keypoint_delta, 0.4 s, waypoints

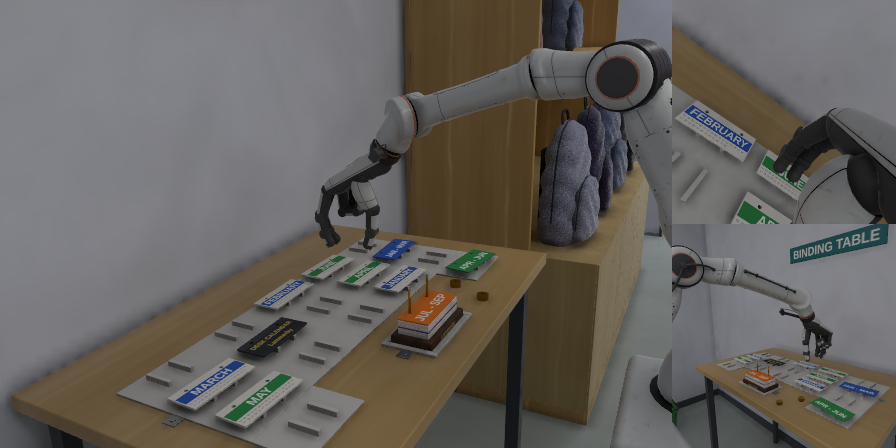R 9 434 1283, 1 100 -2, -86 2 51, 64, tips 21 23 177, 34 108 178, 9 109 178, -14 57 94, -30 55 84. Base. Camera 542, -1 30 95, 100 5 0

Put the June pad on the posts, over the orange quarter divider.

R458530574498501502498498503t500500500i500500500m500499500r500500500l501500499 B500500500
